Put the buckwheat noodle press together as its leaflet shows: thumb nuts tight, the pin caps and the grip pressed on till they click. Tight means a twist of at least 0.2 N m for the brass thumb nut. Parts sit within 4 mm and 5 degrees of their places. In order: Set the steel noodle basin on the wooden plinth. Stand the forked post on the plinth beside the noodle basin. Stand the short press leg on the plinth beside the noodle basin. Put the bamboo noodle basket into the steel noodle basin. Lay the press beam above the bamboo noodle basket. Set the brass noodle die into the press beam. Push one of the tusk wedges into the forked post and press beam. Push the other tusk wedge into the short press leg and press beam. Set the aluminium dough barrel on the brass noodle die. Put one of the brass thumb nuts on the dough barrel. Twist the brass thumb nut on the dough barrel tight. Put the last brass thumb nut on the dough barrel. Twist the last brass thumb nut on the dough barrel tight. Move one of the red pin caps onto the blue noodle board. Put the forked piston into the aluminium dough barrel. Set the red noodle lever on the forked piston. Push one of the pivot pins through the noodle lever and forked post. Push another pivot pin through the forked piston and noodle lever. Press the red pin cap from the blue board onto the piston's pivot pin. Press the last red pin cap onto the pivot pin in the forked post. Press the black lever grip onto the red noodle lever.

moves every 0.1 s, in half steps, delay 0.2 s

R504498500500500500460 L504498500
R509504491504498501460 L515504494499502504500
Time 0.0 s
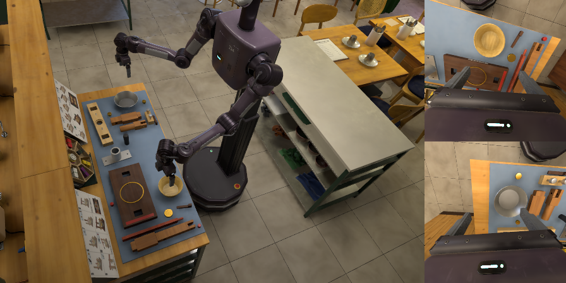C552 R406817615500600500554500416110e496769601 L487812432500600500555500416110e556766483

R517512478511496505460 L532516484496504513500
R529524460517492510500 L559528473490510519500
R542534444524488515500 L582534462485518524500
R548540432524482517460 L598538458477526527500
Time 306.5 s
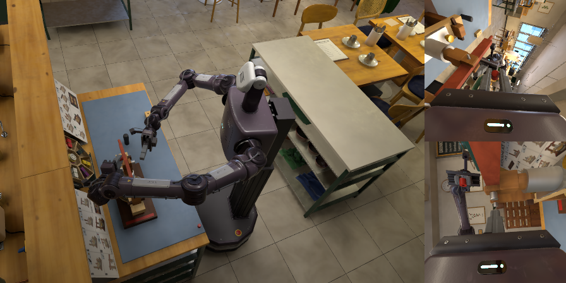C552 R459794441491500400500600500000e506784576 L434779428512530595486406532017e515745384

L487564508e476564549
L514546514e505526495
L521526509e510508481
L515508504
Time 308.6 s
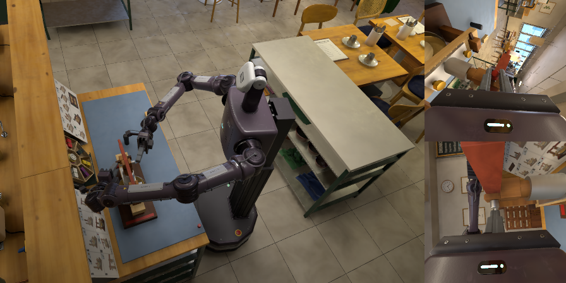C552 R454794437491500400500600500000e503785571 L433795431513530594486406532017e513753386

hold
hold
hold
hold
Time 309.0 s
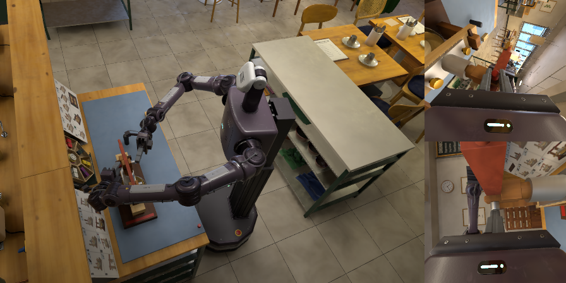C552 R454794437491500400500600500000e503785571 L435794431513530594487406532017e514752384

hold
L504498501
L502498502
hold
hold
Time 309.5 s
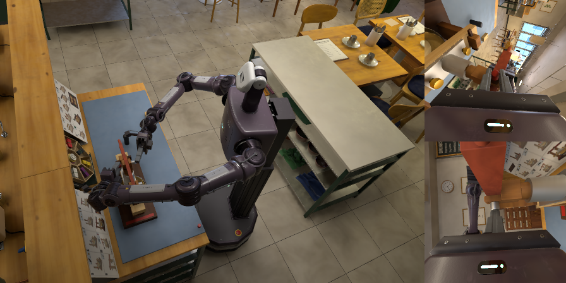C552 R454794437491500400500600500000e503785571 L435794431513530594486406532017e514752384

hold
R500498500 L508498503
L513498504
R498498500 L513498504
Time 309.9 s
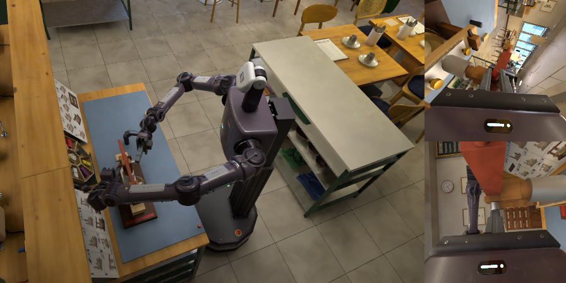C552 R454794437491500400500600500000e503785571 L435795431513530594486406532017e514752384

R494498499 L515498506
R490498497 L517498508
R486498498 L517498510
R484496500
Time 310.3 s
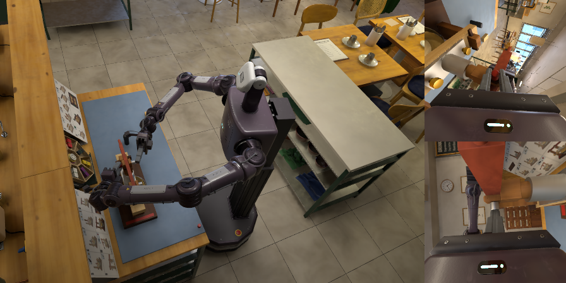C552 R455794436492500400500600500000e502785570 L436794431512531595487406532017e516752381

hold
R490496503 L507500509
R497496506 L501500508
L501498506
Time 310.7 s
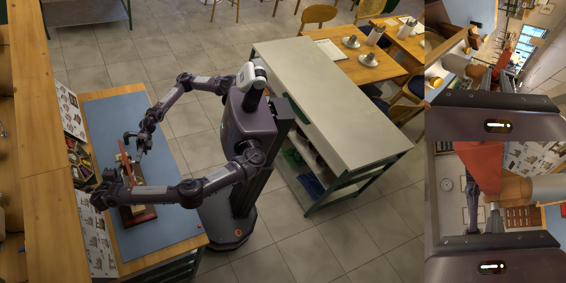C552 R454794436493500400500600500000e502785570 L436794431511531595487406532017e516752381

hold
hold
hold
hold
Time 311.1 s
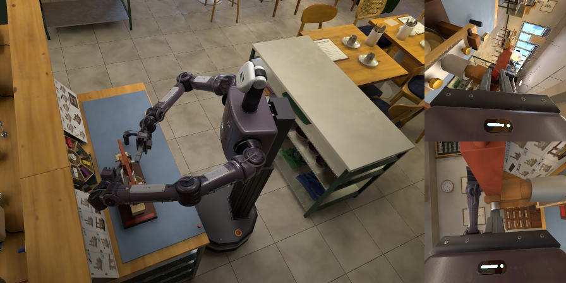C552 R454794437491500400500600500000e503785571 L435794432513530594486406532017e515752383

R502498502 L504498501500500500513
hold
hold
hold
hold
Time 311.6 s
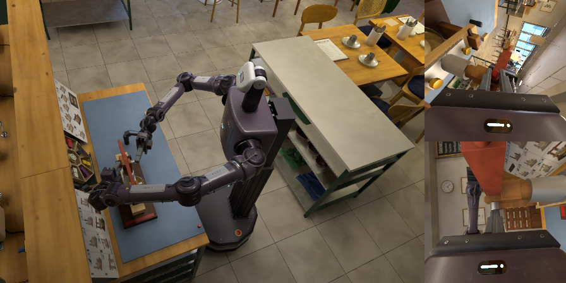C552 R454794437491500400500600500000e503785571 L435794432513530594487406532025e515752383

hold
R506498503 L503496496
R516498512e503492512 L501486474
R525498521 L498474454500500498500
R525498521 L499466446499498494500
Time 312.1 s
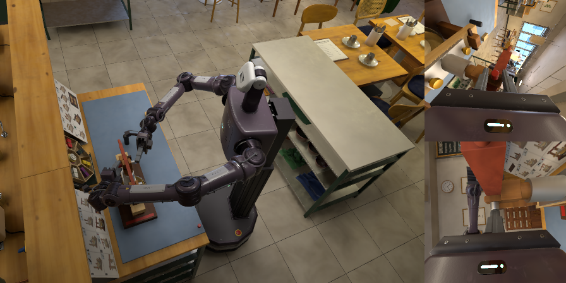C552 R454794437491500400500600500000e503784572 L435794430513530594486406532030e514752383

R520500516 L504462447498494486500
R511500509 L510456454494486470500
L522452463490482455508
L537446469489478445500
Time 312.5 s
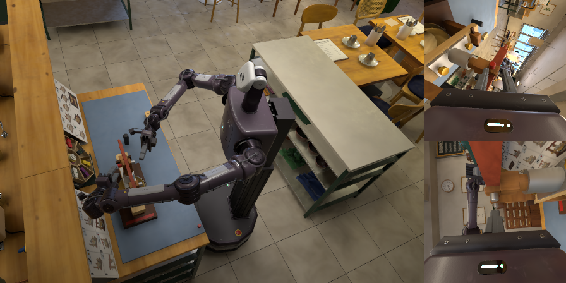C552 R459794441491500400500600500000e506784576 L434787418512530595477408532030e514749384

L549448476489478443500
L560456480487478443500
L566466482487476443500e537452471
R502498502 L570480479489476443500e537462473
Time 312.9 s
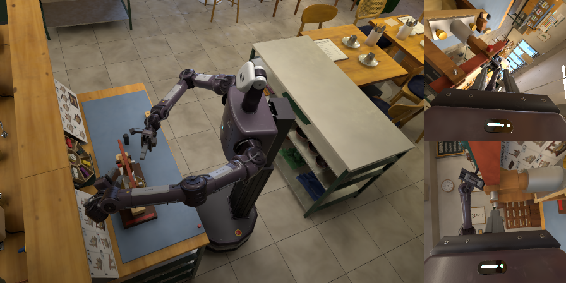C552 R459794441491500400500600500000e506784576 L442776412510533594437429532038e523737375

L572496479489478443500
L572510477489478443500
L570522477489476443500e539494473
L566530478489476443500e543502471
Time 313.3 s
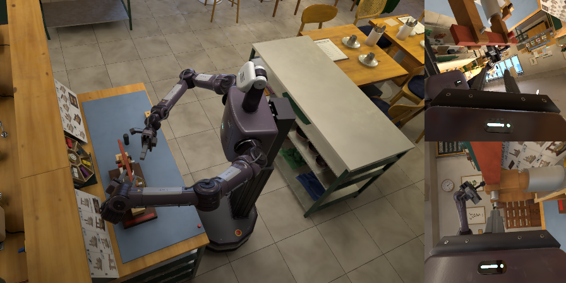C552 R459794441491500400500600500000e506783576 L457773407508538592408466521038e533730367

L566536476489476443500e544506468
L564540476489476443500e539504475
L560542479489476443500e532504482
L558544479487476443500e528504482
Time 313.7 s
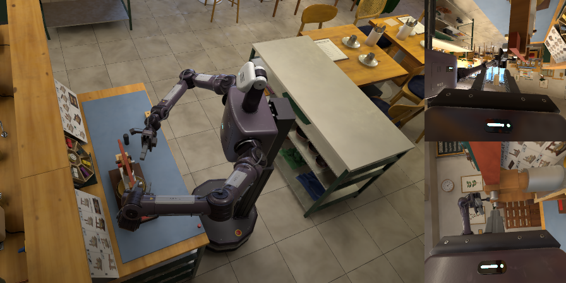C552 R459794441491500400500600500000e506784576 L471780400507542591401510503038e545731359

L556546479487476445500e525504487
L556548479489474445500e523508489
L556548481489474443500e513510492
L554550479487474443500e509508495
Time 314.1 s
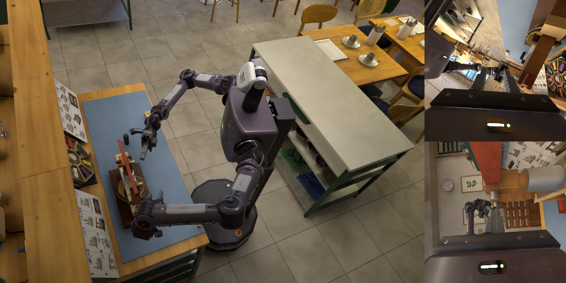C552 R459794441491500400500600500000e506784576 L484790395509546588416550482038e553733355

L552552479487476445500e505508495
L552552481487476445500e501512496
L550552484487474445500e503516496
L550554484485474445500e503516496
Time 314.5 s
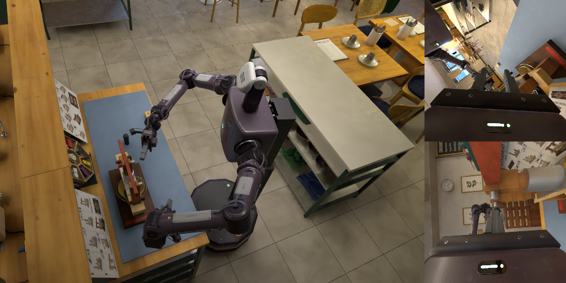C552 R459794441491500400500600500000e506784576 L495802390512549586450578462038e557736353

L550556482485474443500e496512499
L550556484485474443500e490514501
L549556486485476445500e492520497
L547558488485474447500e492522501
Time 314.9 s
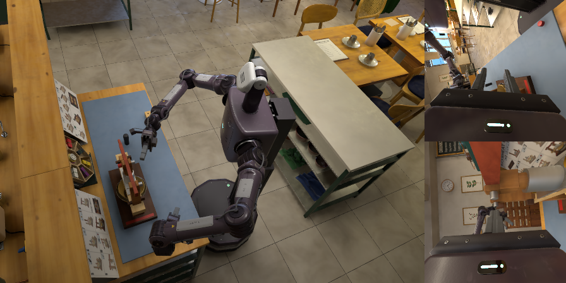C552 R459794441491500400500600500000e506784576 L506815385517552584496585448038e558740352

L547558490485474445500e490524499
L545560492483476446500
L544562495483476446500
L542564499481476446500
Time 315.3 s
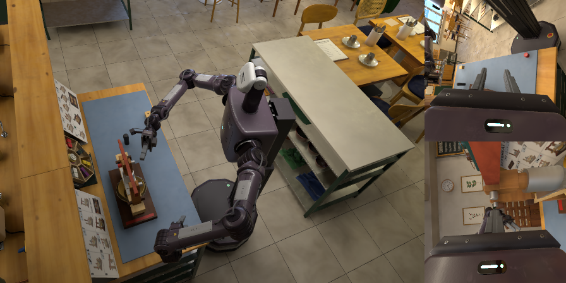C552 R459794441491500400500600500000e506784576 L516828382523553582541571443038e557746351

L539564505481476446500
L536564512481476446500
L530560518482478450500
L525550519485482458500
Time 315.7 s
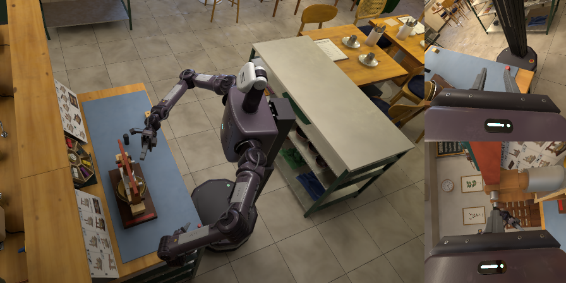C552 R459794441491500400500600500000e506784576 L525843382531552579575538446038e553753352

L519538520488486467500
L515528520489488475500
L510520515492492481500
L507508507
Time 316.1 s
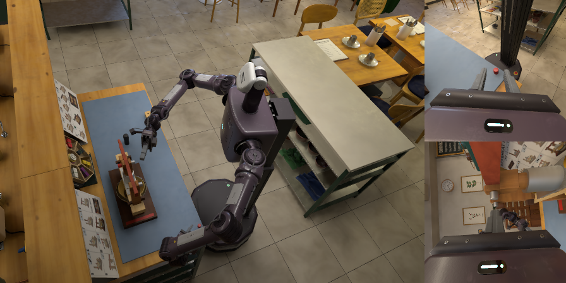C552 R459794441491500400500600500000e506784576 L530853386537550578589507454038e551760353

L502500504
hold
hold
hold
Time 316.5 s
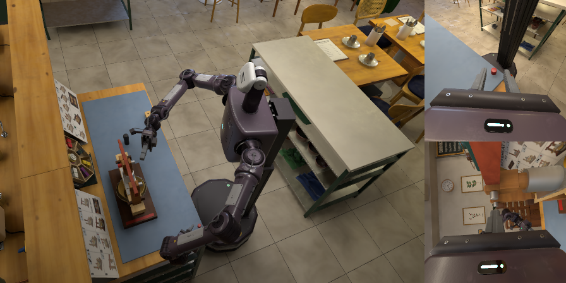C552 R459794441491500400500600500000e506784576 L531855387538550578590500456038e550761353

hold
R500498504 L499498504
R501498506
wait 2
L502498502
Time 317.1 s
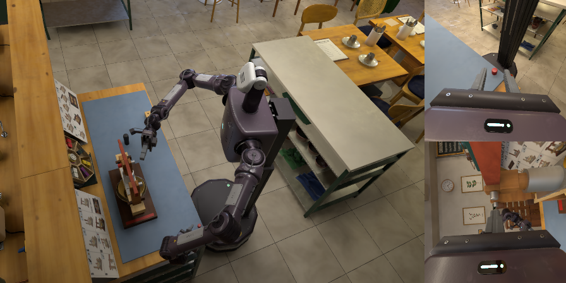C552 R459794441491500400500600500000e506784576 L530855388538550578590500456038e550761353

hold
L505510511
L511526525500498500500
L518540534
L521546538
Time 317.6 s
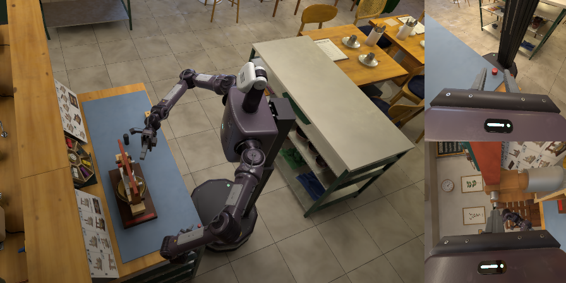C552 R459794441491500400500600500000e506784576 L531858390537550578590500457038e551763353

L518538534498500500500
L511528525
L506516515
hold
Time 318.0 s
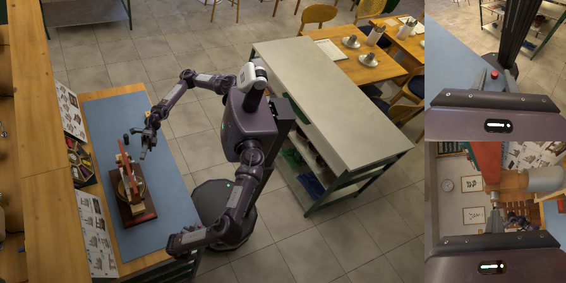C552 R459794441491500400500600500000e506784576 L535867397538550578590500457038e553768354

hold
L502498502500500500462
hold
hold
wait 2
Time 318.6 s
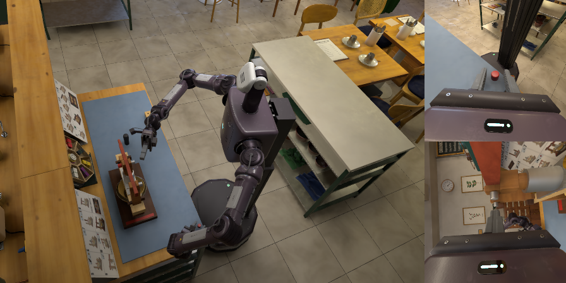C552 R459794441491500400500600500000e506784576 L535868397538550578590500457037e553768354

hold
hold
hold
R520498481 L502476502500500502500
R541498459 L500452502501500506500
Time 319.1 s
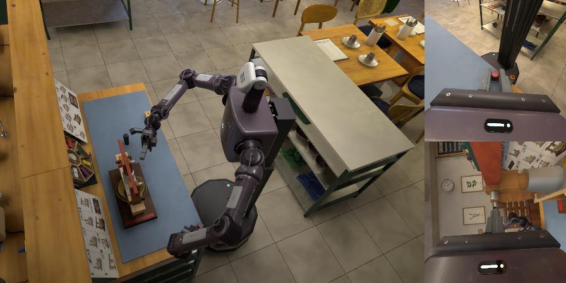C552 R459794441491500400500600500000e506784576 L535868397538550578590500457017e553768354

R563498436 L500440500506502517500
R571500421 L500436502512506533500
R554500417 L496426502516510544500
R527498424 L493414505517512552500
